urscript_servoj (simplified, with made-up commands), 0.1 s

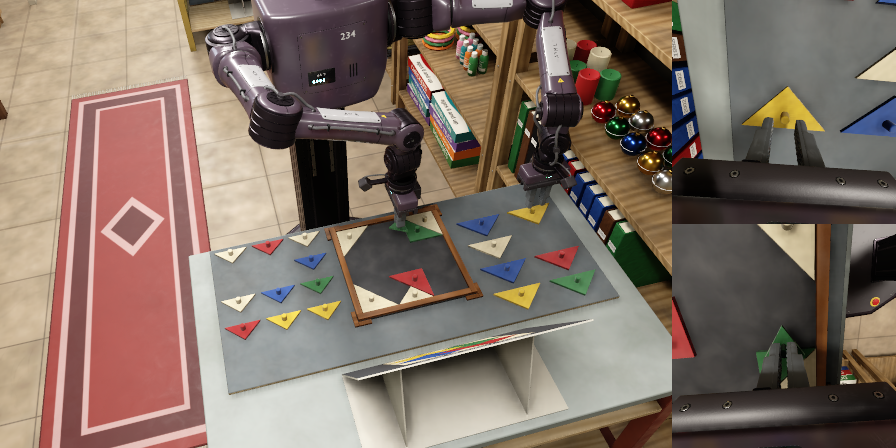R joints 95 -2 -111 93 -69 3 100, 378 76 62, 0 0 -100, -100 7 0, 6. L joints 105 72 -126 97 -68 2 -70, 434 422 56, 0 0 -100, -7 -100 0, 24. Torso joints 730. Base. Camera 1288 -331 1153, -65 17 -74, 31 95 -5
right: servoj([1.6539, -0.0410, -1.9332, 1.6282, -1.1972, 0.0604, 1.7375])
right: rq_move(241)
left: servoj([1.8359, 1.2533, -2.2001, 1.6974, -1.1844, 0.0300, -1.2190])
left: rq_move(199)
set_torso([0.730])
set_base([0.000, 0.000, 0.0000])

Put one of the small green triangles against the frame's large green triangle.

right: servoj([1.6407, -0.0481, -1.9430, 1.6156, -1.1882, 0.0513, 1.7309])
right: rq_move(240)
left: servoj([1.8226, 1.2474, -2.2020, 1.6944, -1.1706, 0.0268, -1.2166])
set_base([0.000, 0.000, 0.0001])
